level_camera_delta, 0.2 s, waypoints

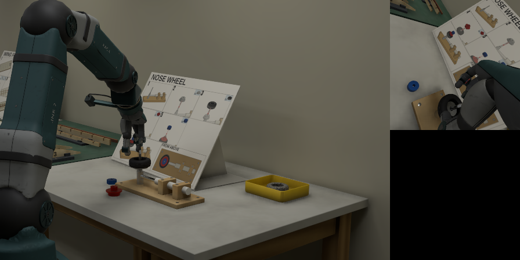R -155 369 1645, 0 100 0, 29 0 96, 36, tips 16 13 113, 15 85 120, 6 43 75. Base. Camera 1314, 0 18 98, 100 -2 0

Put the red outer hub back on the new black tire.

R481499500500496500493t500504494i501493488m500500500 B500500500
